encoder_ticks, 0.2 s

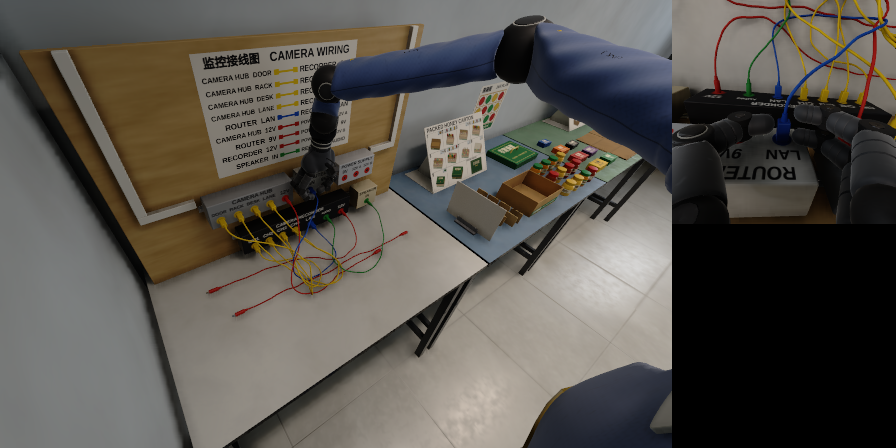R joints 93 41 -109 81 -67 3 47, 900 -336 214, 9 6 -99, 11 99 7, 21, tips 0 -22 158, 15 20 160, -15 21 160. Torso joints 882. Base. Camera 288 185 822, 51 -53 -68, -68 -73 6
3102,2512,809,2969,1282,2087,2585,21,0,-22,158,15,20,160,-15,21,160,882,0,0,2048

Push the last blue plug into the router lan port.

3102,2512,809,2970,1281,2087,2585,25,0,-25,159,15,22,160,-15,23,160,882,0,0,2048
